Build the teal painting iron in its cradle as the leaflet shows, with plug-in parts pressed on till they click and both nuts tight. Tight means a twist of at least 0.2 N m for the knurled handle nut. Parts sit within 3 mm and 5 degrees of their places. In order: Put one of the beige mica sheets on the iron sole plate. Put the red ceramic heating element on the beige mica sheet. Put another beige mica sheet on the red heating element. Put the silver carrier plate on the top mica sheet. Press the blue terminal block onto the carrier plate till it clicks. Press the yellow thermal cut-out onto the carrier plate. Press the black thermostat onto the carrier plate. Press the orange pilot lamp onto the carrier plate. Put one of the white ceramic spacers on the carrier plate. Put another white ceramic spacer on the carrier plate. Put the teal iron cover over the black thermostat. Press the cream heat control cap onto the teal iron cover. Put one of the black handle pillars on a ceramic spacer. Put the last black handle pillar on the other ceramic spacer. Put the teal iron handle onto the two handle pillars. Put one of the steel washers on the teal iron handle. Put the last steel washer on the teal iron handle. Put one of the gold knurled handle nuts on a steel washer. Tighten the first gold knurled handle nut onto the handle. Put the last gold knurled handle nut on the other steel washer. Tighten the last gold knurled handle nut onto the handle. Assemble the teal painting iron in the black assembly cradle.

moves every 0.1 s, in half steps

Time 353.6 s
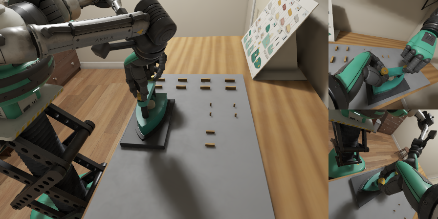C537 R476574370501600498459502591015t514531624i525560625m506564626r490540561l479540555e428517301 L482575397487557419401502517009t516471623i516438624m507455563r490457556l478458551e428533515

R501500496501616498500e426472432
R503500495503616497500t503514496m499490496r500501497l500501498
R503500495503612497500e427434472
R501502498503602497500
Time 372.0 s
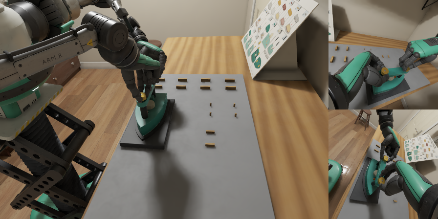C537 R476575371499600498545502590014t512532623i523562624m506562625r490542556l478542551e414525285 L482576397487557419401501517009t517471623i516438624m507455563r490457556l478458551e428534515

R503502497500592500500t510530487i498486495r500501500
R503502497500562498500
hold
hold
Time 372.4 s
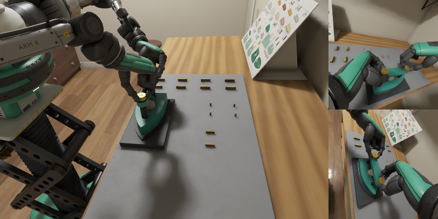C537 R476575371500600499578501563014t512532623i524562624m506562625r490543556l478542551e412520284 L482576397487557419401501517009t517471623i516438624m507455563r490457556l478458551e428534515

R503502497499502502500t511529487
hold
hold
R501502498498540500500
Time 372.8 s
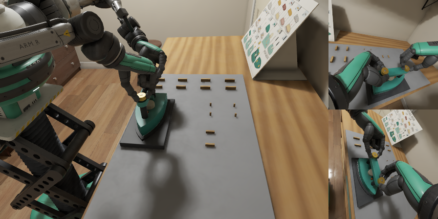C537 R476575371499600499578501562014t513532623i524562625m506562624r490543556l478542551e412520284 L482576397487557419401501517009t517471623i516438624m507455563r490457556l478458551e428534515

R501502496498578500500e521488520
R501502498500570498500
R501502498500534500500 Lt501481494
hold
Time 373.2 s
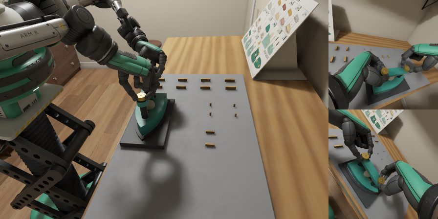C537 R476575371500600499596500527014t514533623i524563625m506562625r490543556l478542551e415518287 L482576397487557419401501517009t517471623i516438624m507455563r490457556l478458551e428534515

Rt510529488
hold
hold
R501502498498546500500
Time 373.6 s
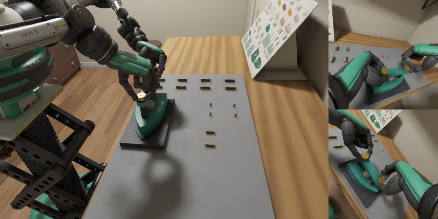C537 R476575370499600499596501527014t514532623i524563625m506561624r490543556l478542551e415518287 L482576397487557419401501517009t517471624i516438624m507455563r490457556l478458551e428534515

R501502498498582500500
R500502502500566498500t510528488i496483494m500488494
Rt510527488m500491495
Rt511526489
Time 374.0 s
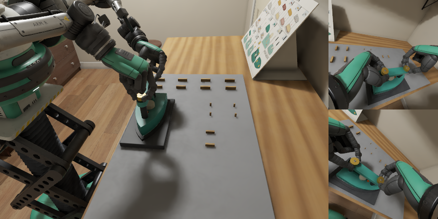C537 R476575370500600499599500487013t514533623i524564625m506558624r490543556l478542551e421515294 L482576397487557419401501517009t517471624i516438624m507455563r490457556l478458551e428534515

R502502501499502502500i497483494m500492496
Rt511525489
hold
hold
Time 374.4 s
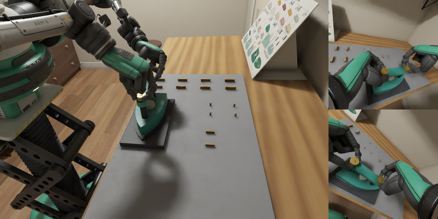C537 R476575370499600498599500487013t514533623i525564625m506558624r490543556l478542551e421514294 L482576397487557419401501517009t517471624i516438624m507455563r490457556l478458551e428534515

R502502501500520500500e510488514
R502502501500536500500
R502502501500530500500
hold
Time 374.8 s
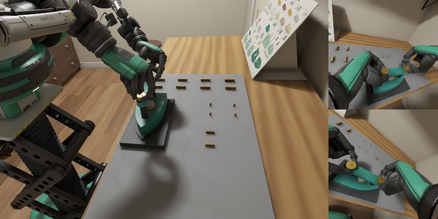C537 R476575370500600498596500471013t514533623i525564625m506558624r490543556l478542551e424513298 L482576397487557419401501517009t517471624i516438624m507455563r490457556l478458551e428534515

hold
hold
hold
R502502501500516500500
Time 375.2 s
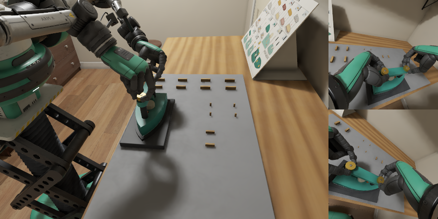C537 R476575370500600498595500469013t514533623i525564625m506558623r490543556l478542551e424513298 L482576397487557419401501517009t517471624i516438624m507455563r490457556l478458551e428534515

R502502501500530500500
R502502501500524500500
Rt512525490
R504502501500504502500i495482493
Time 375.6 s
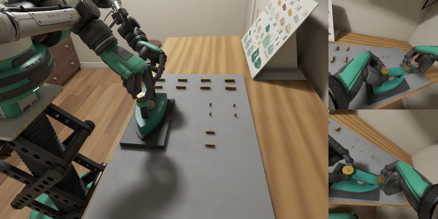C537 R476575370500600498591499458013t514533623i525564625m506558624r490543556l478542551e426512301 L482576397487557419401501517009t517471624i516438624m507455563r490457556l478458551e428534515

hold
hold
R502502501500516500500m500494497
R502502501500530500500
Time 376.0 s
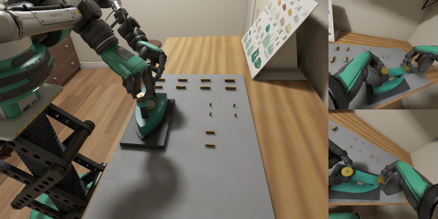C537 R476575370500600499587500451013t515533624i524564625m506558623r490543556l478542551e427512302 L482576397487557419401501517009t517471624i516438624m507455563r490457556l478458551e428534515

R502502501500524500500
hold
Rt512526489
hold
hold
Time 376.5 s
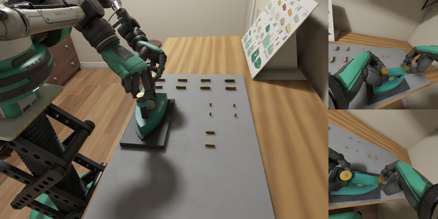C537 R476575370500600499584500445013t515533624i524564625m506558623r490543556l478542551e429512304 L482576397487557419401501517009t517471624i516438624m507455563r490457556l478458551e428534515

R504502501498522500500e512492524
R504502501498538500500
R502502501500532500500
Rt514527488
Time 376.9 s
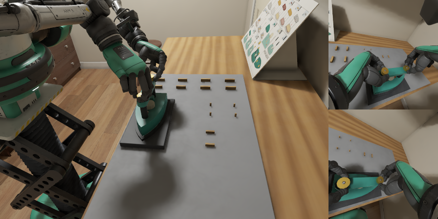C537 R475575370499600498573499431012t514533623i523564625m506556623r490543556l478542551e431511309 L482576397487557419401501517009t517471624i516438624m507455563r490457556l478458551e428533515

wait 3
Rt507514496i499490497m500498500
Rt500499500i500499500m500499500
Ri500501500m500501500
Rt501499500i500502500m500502500
